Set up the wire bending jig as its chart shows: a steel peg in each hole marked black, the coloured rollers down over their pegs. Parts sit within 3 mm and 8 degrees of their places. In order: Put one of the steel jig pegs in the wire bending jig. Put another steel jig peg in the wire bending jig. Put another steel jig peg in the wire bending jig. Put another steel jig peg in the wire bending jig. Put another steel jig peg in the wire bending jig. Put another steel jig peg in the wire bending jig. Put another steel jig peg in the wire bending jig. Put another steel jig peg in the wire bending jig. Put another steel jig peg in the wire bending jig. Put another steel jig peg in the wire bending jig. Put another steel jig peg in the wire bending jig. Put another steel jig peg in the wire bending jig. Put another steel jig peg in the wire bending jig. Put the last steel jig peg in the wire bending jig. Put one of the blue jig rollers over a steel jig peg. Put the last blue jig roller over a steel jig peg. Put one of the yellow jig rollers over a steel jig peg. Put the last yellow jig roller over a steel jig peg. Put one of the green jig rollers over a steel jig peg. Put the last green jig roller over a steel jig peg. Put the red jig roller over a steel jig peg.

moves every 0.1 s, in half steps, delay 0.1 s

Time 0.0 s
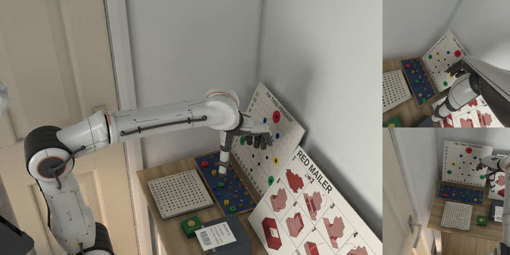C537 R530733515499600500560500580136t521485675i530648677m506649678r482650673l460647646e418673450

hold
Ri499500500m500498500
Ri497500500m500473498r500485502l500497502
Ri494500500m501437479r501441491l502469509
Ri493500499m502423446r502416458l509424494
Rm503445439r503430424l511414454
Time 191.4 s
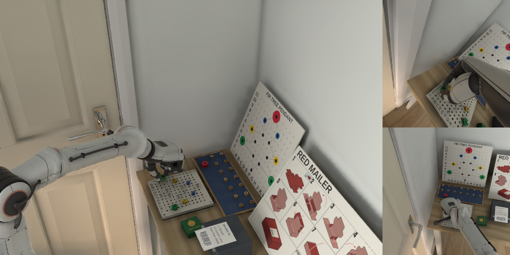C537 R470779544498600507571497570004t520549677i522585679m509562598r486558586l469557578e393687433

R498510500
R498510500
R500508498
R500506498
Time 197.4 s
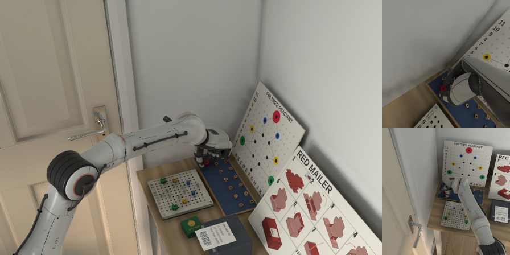C537 R508785568491599509571500570008t521545677i524586678m508562597r486558587l470557578e424702463

R499482498
R498468493500502500500
R496458485500504500500
R491460463500512500500
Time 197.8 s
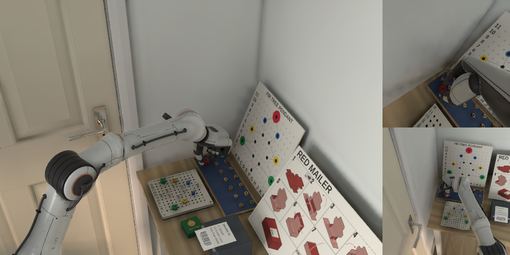C537 R508779567491599510572500569008t521545677i523586678m508562597r485559586l469557578e422700461

R483474434500520500500
R478488414500526500500
R475494408498530500500t499504499i499496500m501500500
R476498412498528500500
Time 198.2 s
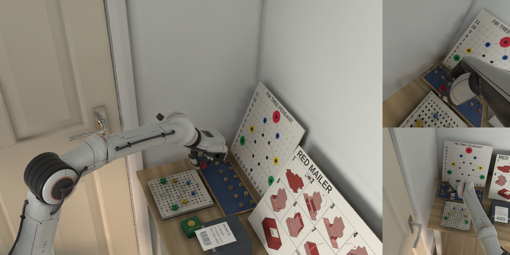C537 R503776548494599512585499552008t520545677i523587678m509562597r485559586l469557578e411693449

R479500427498522500500
R484504447496516501500
R492508467496510501500
R496508485
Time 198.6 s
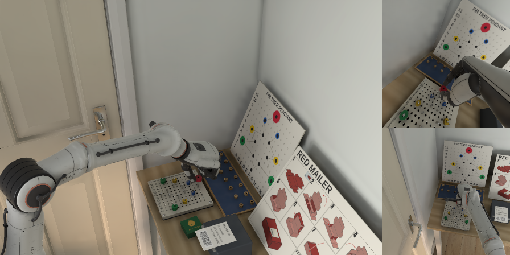C537 R501777538495599513590499543007t520545677i522586679m509562597r485559586l469557578e404689442

R499502496498502501500
R499500498
hold
hold
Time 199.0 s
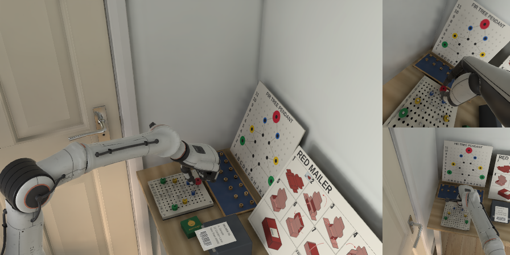C537 R501777537494599512591500542007t520545677i522586679m509562597r485559586l469557578e404690442

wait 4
R500500500
R500502500
R498504500
R498504500
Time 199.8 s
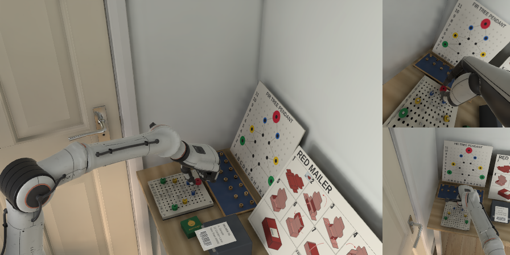C537 R500778538494599512591500542007t520545677i522586679m509562597r485559586l469557578e404690442

R500506500
R500506498
R499508498
R499508498
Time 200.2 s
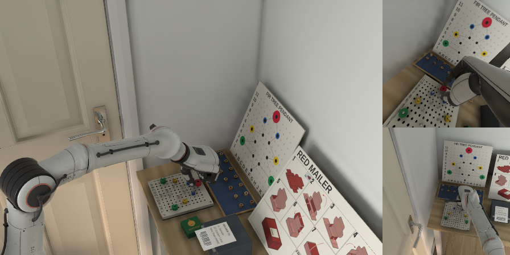C537 R501780538494599512591500542007t520545677i522586679m509562597r485559586l469557578e404690443

R499508498
R500508498
R500508500
R498506500
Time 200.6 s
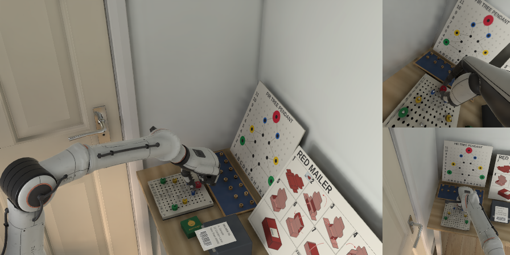C537 R501782538494599512591500542007t520545677i522586679m509562597r485559586l469557578e405690443

hold
hold
R500498498
hold
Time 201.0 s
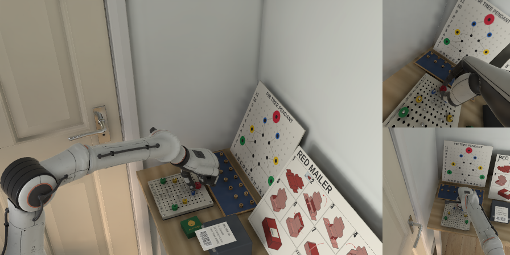C537 R500782538494599512591500542007t520545677i522586679m509562597r485559586l469557578e405690443

Rt500502499i500498499
Rt499500500i500499500
R498500500t500499500i500501500
Rt500498500i500502500
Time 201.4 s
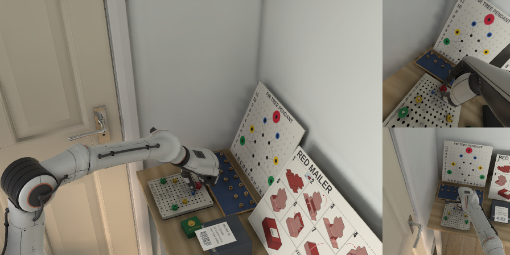C537 R500783538494599512591500542009t519544677i522587679m509562597r485559586l469557578e405690443

R499494498t501498500i500503500
R500486498t500497500i499503500
R500476498t501497500i499505500m500500503r500500503l500499502
R499470498t501499500i499503499m500499505r500498504
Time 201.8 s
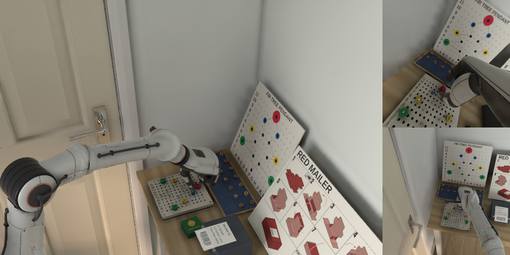C537 R501779538495599512591500542014t520541677i522591679m509562599r486558588l469556579e404690443

R497464497498500500500t501498500i499504499m500499505r500498504l500500502
R496458499495500497500t501495500i500506500m500500503r500500503l501500502
R490448500489500493500m500500503r500500503l501500502
R482438498483500492500r500500503l501500502
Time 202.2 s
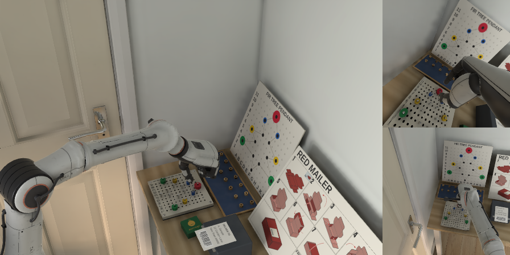C537 R500771537497600508591499542021t521537677i522596678m509562603r486557592l469556582e402689441

R478436497482500491500l500500502
R476444496481500493500
R478458497485500494500m499501501l501499502
R484472496488498497500
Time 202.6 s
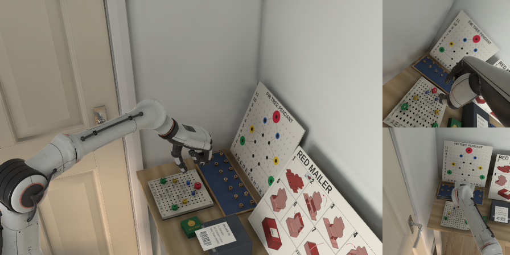C537 R495760536503600496591499541022t521536677i522597678m509561605r486557594l469556584e400689441

R490484498492498498500
R497494497
hold
hold
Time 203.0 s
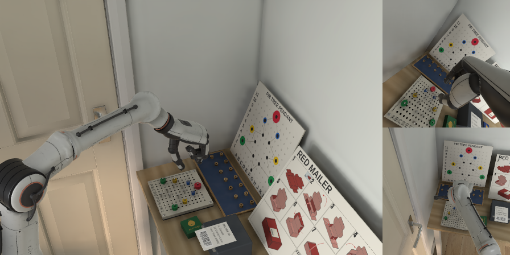C537 R494757536504600492591500542023t521536677i522598678m508562606r486557594l470555585e400689441

hold
hold
hold
hold
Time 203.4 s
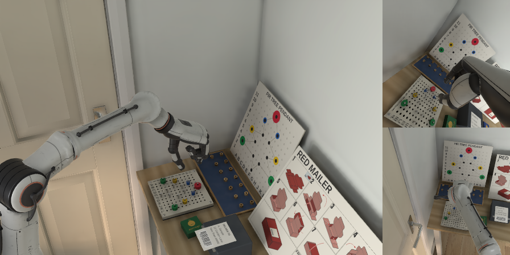C537 R494757536504600492591500542023t521536677i522598678m508562606r486557594l470555585e400689441

hold
hold
hold
hold
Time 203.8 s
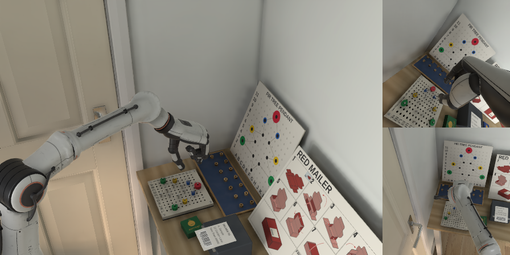C537 R494757536504600492591500542023t521536677i522598678m508562606r486557594l470555585e400689441

done
